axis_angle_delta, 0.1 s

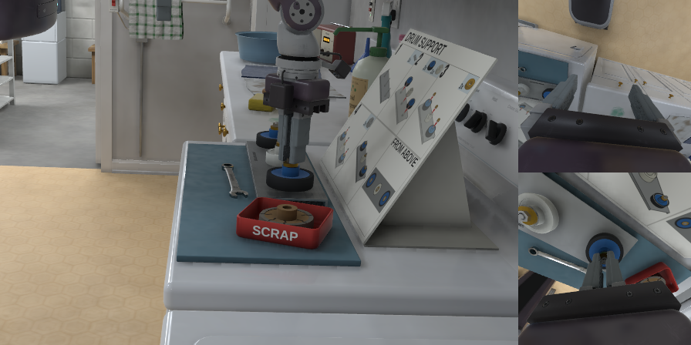R 553 -296 78, 0 0 -100, 62 -78 0, 12. L 355 184 252, 0 0 -100, 0 100 0, 94. Base. Camera 325 -1400 370, 15 95 -28, 99 -14 6

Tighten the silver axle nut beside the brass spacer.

right position: 0.0 -0.1 0.0; rotation: 0.00 0.00 -1.00 26.0; gripper: 0.0
left position: 0.0 0.0 0.0
base: 0.0 0.0 0.0
